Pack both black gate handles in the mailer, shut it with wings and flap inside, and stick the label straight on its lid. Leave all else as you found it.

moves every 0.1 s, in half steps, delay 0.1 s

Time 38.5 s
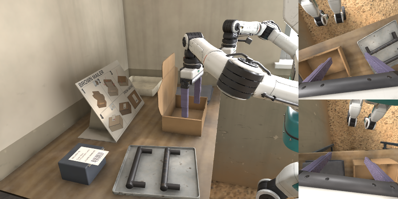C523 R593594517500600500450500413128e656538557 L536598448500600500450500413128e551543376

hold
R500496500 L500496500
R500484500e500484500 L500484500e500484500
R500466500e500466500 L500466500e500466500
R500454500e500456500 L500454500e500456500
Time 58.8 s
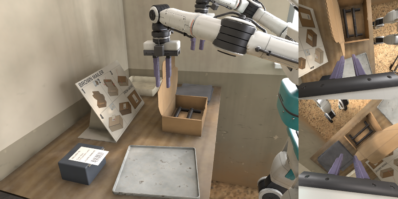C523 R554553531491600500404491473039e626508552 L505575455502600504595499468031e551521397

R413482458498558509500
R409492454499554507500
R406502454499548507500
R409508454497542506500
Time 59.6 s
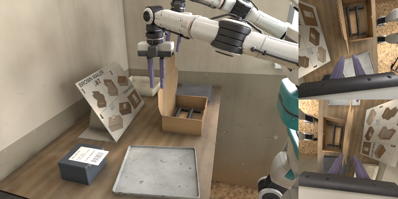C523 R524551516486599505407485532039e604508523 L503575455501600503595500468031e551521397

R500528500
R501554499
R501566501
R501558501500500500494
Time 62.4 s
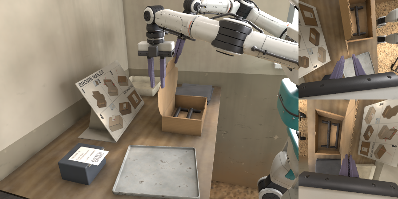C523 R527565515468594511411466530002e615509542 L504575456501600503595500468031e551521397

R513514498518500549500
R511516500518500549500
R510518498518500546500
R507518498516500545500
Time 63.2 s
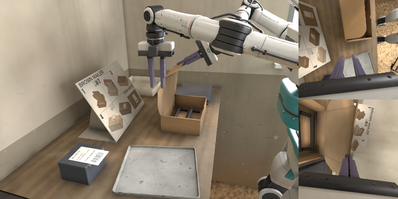C523 R531569514415544529458410514002e625512553 L504575456501600503595500468031e551521397

R497506500497500489500e504488496
R494500503492500471500
R490496505485500454500e511486500
R489492506481502444500e497492492
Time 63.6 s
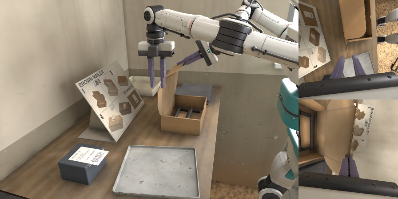C523 R531568514421556527447417518002e627508553 L504575456501600503595500468031e551521397

R489492506481502444500
R489492503484500453540
R493496502490500472540
R497498500497500492540
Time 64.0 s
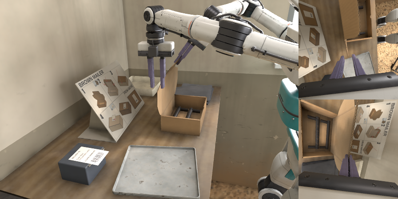C523 R528566515447583518421444527002e623507549 L504575455501600503595500468031e551521397

R501500499501500501540
R500500500500500503535
hold
R502500507500500500500
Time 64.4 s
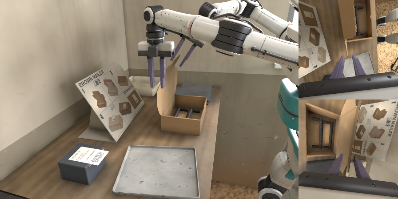C523 R528566515451585517419448528042e622507548 L504575456501600503595500468031e551521397

R515500543500500497500
R529500581497500492500
R534504596494500486500
R529508592492500482494
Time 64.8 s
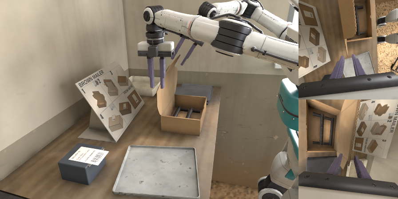C523 R531566524453587516418451528045e627509553 L503575455501600503595500468031e551521397

R514512570489500474500
R501514547487500467500
R491516527487498464500
R490518520489498465494
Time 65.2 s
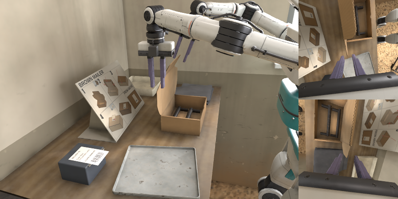C523 R535568540471595508410470531041e626514555 L504575456501600503595500468031e551521397

R492528517487500467500
R496536513487502469494
R497526506494500480500
hold
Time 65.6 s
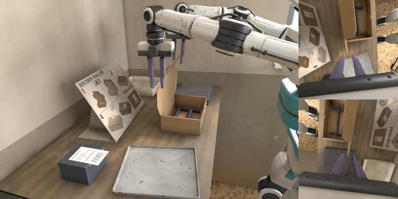C523 R534574543496600497405497532029e610519543 L504575456501600503595500468031e551521397

hold
hold
hold
R499500501
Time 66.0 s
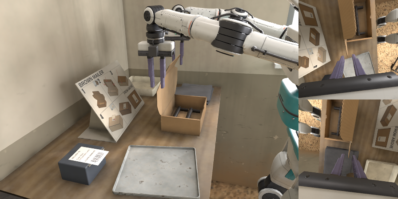C523 R534575543499600497405500532029e608520541 L504575456501600503595500468031e551521397

hold
R500498503
hold
hold
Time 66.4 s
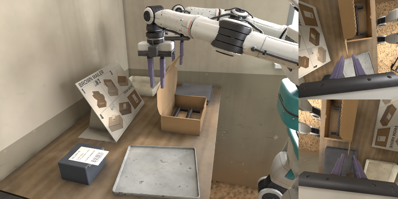C523 R533575544499600497405500532029e608520541 L504575456501600503595500468031e551521397

hold
R499522499 L500522503
R497544500499502501500 L499544507
R496556502 L495554509500500503500
R496550502500500503497 L496548507500500503497
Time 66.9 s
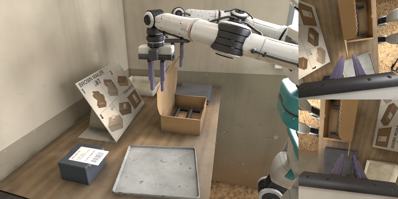C523 R533581544498600497406500533029e609523544 L503581456501600503595500468031e550525397

R500528500 L500528503
R500508500 L499508501
R500500500500500500497 L500500500
R500500500500500500497
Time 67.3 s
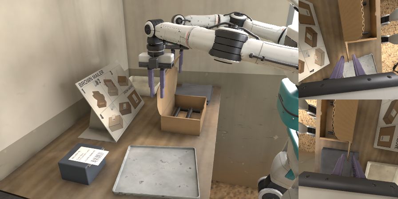C523 R533586544497600497405498533025e609525545 L503586457500600503595501468028e550526396

R500500500500500500497 L500500500500500500497
R500498500500500500497
R500498500500500500497 L500500500500500500497
R500500500500500500497
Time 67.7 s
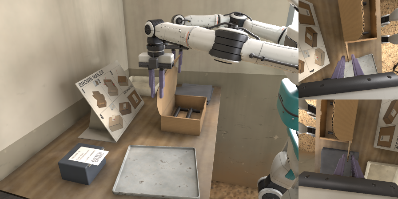C523 R533586544497600497405499533019e609525545 L503586457500600503595501468022e550526396

R500500500500500500497 L500500500500500500497
R500500500500500500497
R500500500500500500497 L500500500500500500497
R500500500500500500497
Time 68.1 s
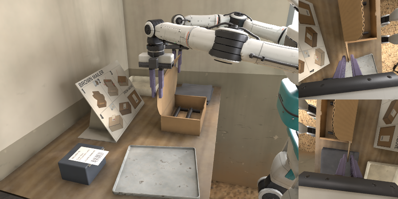C523 R533586544497600497405499533013e609525545 L503586457500600503595501468016e550526396

R500500500500500500497 L500500500500500500497
R500500500500500500497
L500500500500500500497
R500500500500500500497
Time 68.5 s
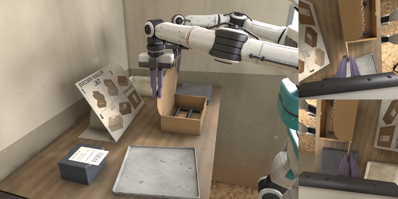C523 R533586544497600497405499533007e609525545 L503586457500600503595501468009e550526396

L500500500500500500497
hold
L500500500500500500497
hold
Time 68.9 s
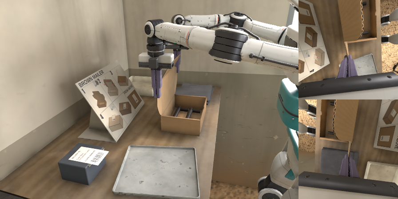C523 R533586544497600497405499533002e609525545 L503586457500600503595501468002e550526396

hold
R501500499500506500500 L503500500500496500507
R511500494500528500500e515486511 L514500497501474501500
R523500486500554500500 L528500496501448501500
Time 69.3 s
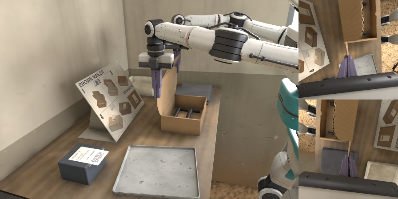C523 R533586543497600497407499537002e611524546 L504586457500600503596501471002e549526394

R532500477500574500500 L538500500503426500500
R533500467499588499500 L546500507501412499500e506478473
R531502458499596501500 L549500515503404500500
R528502452497598503500 L550502522504402501500
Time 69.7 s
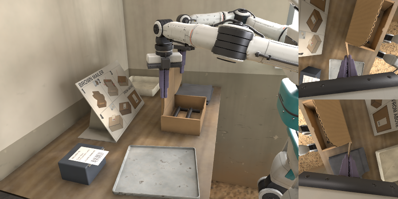C523 R539586539496600498435498576002e616520550 L511586457497600504598502520002e550523389

R520504448497598506500e518470501 L548504528506404503500
R513506447498594509500e514468494 L544506532509406505500
R512510451498582514500e517470496 L540508531512418511500
R511512458498566520500e521476503 L534512525513434515500
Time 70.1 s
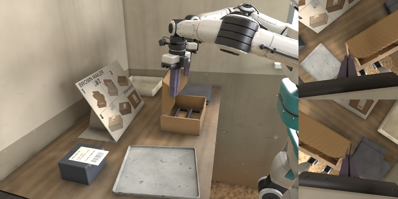C523 R544587529490600503503498600002e621514551 L521587462491600504560502580002e551518388

R516518471501544525500 L530516514515456522500
R520522481505522529500 L527520503514476526500
R525526488508508532500 L527526495513492531500
R528530490511502532500 L527530492511498532500
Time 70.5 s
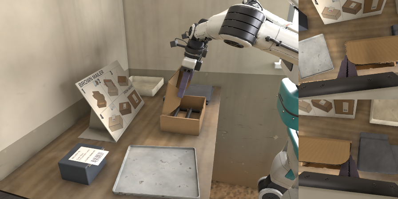C523 R547591522473596510537501593002e628509554 L528591465473596509529499596002e553513386

R528534490511500532500e527516524 L528532490511498532500
R527538492510500531500e514534526 L525536490511498532500
R522538493510500528500e501546525 L521536492510500531500
R517532494508500524500e494552521 L517532494510500525500
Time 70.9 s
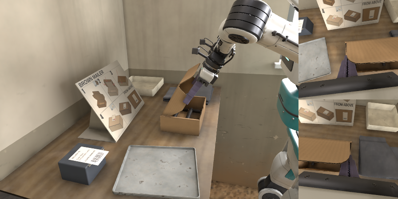C523 R553598520446582519537502593002e634514560 L534599463445582518529497596003e554511386

R510520495503500514500 L510518498505500513500
Le503498508
hold
hold
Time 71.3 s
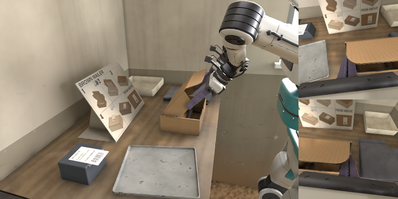C523 R555601519438575522536503593002e633519562 L536602463438575521529497596002e554512389

R501504499499500499522 L501502501500500497490
hold
hold
hold
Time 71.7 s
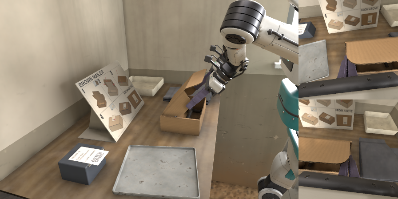C523 R555602519438575522537503593015e633519562 L536602463438576521529497596002e554512389

R503500503
R531510507
R556520516499500499476e542538531
R541512544494500497500e580556549
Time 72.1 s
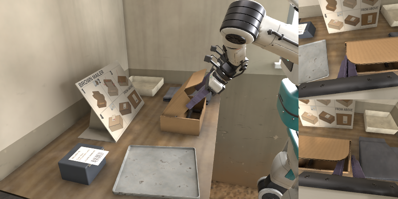C523 R558603519438576521536503593024e635520563 L536602463438576521529497596002e554512388

R507496566489498498500e601546544
R466480558479494494500e575516522
R432466533468492490500 L501502499
R414458519464492489500
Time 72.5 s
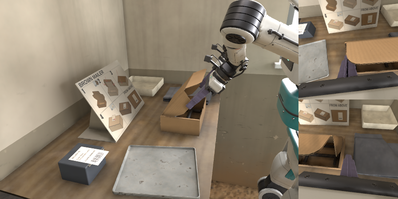C523 R560603530440579513535511593000e653529572 L536602463438576521529497596002e554512389

R413458515464492492500
R417460505464492492500
R419466488466492493500
R433482452474492495500
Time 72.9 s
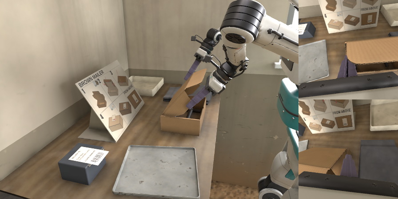C523 R542594533447584487531533589000e647527570 L536602463438576521529497596002e554512389

R450500421484496496500
R462508405489498498500e441492470
R466510404490498499500
R468512405491498498500
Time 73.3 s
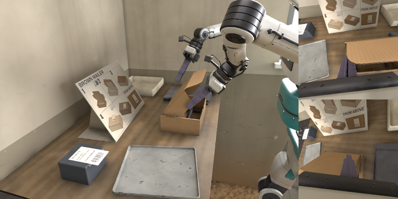C523 R529592516451582472529546584000e629527562 L536602463438576521529497596002e554512388

R474516411491498498500
R493518437
R513520471 L500502500501500499522
R514512491499500501500
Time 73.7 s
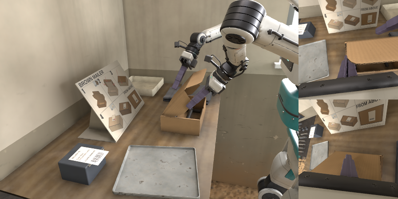C523 R525596500453582467529549582000e622527558 L536602463438576521529497596002e554512388

hold
hold
R503502500
hold
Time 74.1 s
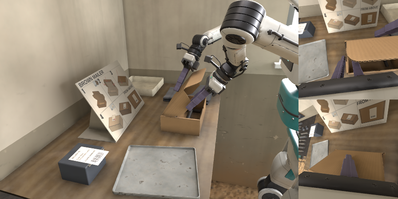C523 R526597499452581467529550582000e623527558 L536602463439576521529497596024e554512388

L504500496
L529508475498500496500
L550510451495500490476e502492474
L544482440492502482500e514472440
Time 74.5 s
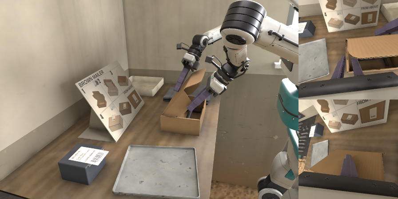C523 R526597499452581467528550582000e623527558 L538603460440577521529497596024e554512387

L525448444488502475500
R504506498 L511422467488502472500
R508508497 L504408493489502474500
R511512497 L502400507490502475500
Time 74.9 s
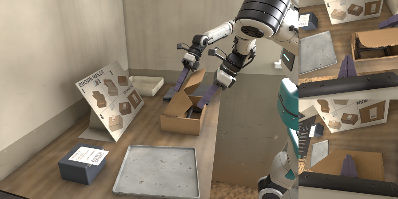C523 R527597499452581467528550582000e623527559 L545593450453587516530499595000e558505372

R511512497 L503402514492502476500
L514424538492502479500
L524452566492502482500e504476572
L530480585494502486500
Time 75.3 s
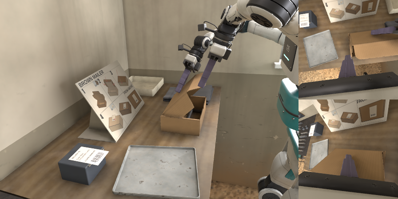C523 R528598499451581467528550582000e624527559 L546574453469594511532499595000e562500372

L534498593495502490500
L537510596497500492500
L534510591498500493500
L521506557
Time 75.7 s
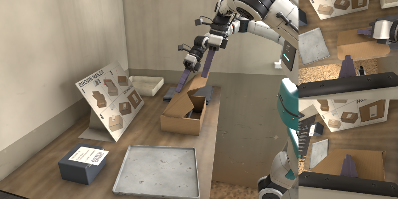C523 R528598499452581467528550582000e624527559 L554572473478597507532501595000e562499394

L508502518501500499500
hold
hold
L500526500
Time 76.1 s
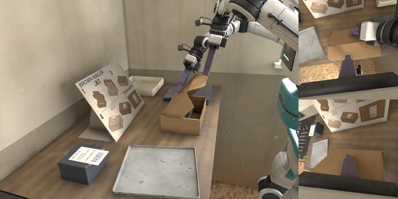C523 R528598499452581467528550582000e624527559 L557572480480598506532500595000e563500401

R501502501 L503550500
L506560500
L503558500
L496558502
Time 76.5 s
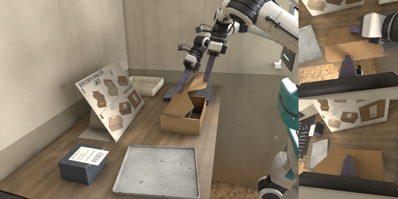C523 R528598499452581467528550582000e624527559 L558582480480598507532500595000e561504402

L487554505
R503504500 L480550506e493518513
R504504498500498497500 L478548507
R506508497498498496500 L478544507499500499500
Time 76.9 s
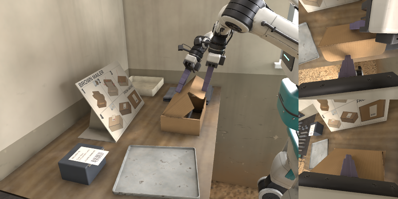C523 R528598499452581467528550582000e624527559 L556592481481598507533500595000e559507404

R507510498497498494500 L483540506
R511518497497496492500 L497546500498500496500
R515526495498494490500 L507550495498500496500
R514528494498494490500 L508548497498500496500
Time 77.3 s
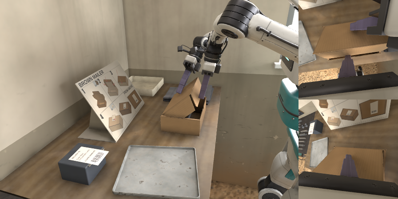C523 R530600498456582464529551581000e623529559 L554602481483598506533500595000e557512407

R513526495498494490500 L504542498498500496500
R508524497497496492500 L501538499500500494500
R506522497498496493500 L500530500500500494500
R504520498 L500516500
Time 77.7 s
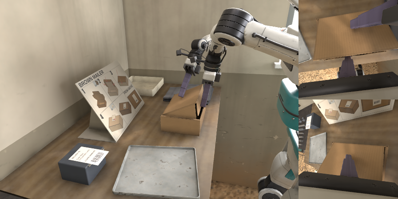C523 R532605497462584461529550582000e622532559 L556611480487599504533500594000e556517408

R504522498 L500504500
hold
R500510500
hold
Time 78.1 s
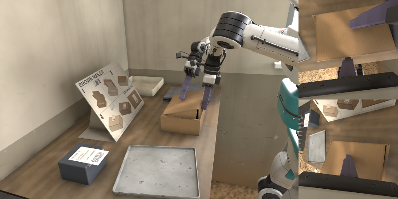C523 R533607497464585461528550582000e622533559 L557614480489599504533500594000e555519408

hold
R500510500 L513492495
R500516500 L523486486501498501500
R500522500 L493476469512494508500
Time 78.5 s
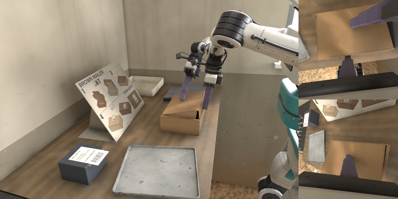C523 R534609497464585461528550582000e621534559 L560612479488599504532500595000e555517407

R500526500 L453470454523490516500
R499526501 L433472446532488518500
R497520500 L430476449533488520526
R497516500 L429482451535488518500
